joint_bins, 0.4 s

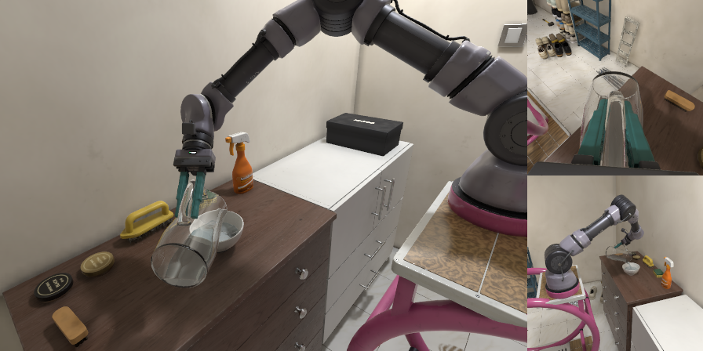R joints -5 55 36 87 9 64 48, 689 355 1033, -46 62 -64, 80 60 0, 21. Camera 221 614 1367, 61 -65 -45, -74 -67 -4

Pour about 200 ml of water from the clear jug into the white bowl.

113 121 117 131 125 113 142 0
